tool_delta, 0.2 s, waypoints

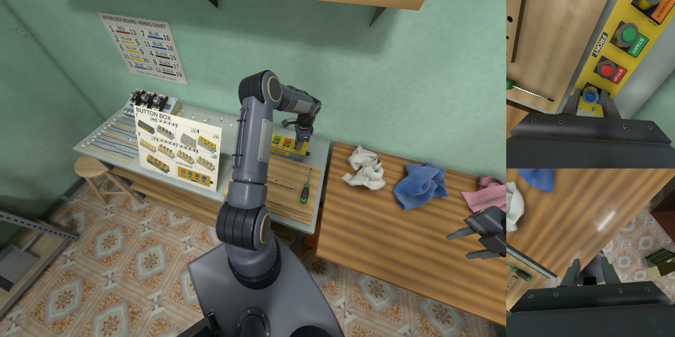R 535 494 103, 0 100 0, 44 0 -90, 39. L 220 670 607, 0 100 0, -4 0 100, 38. Base. Head 60 55. Camera 1531, 0 82 57, 100 0 0

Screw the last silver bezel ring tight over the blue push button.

R500500500 L500500500500500447500 B500500500
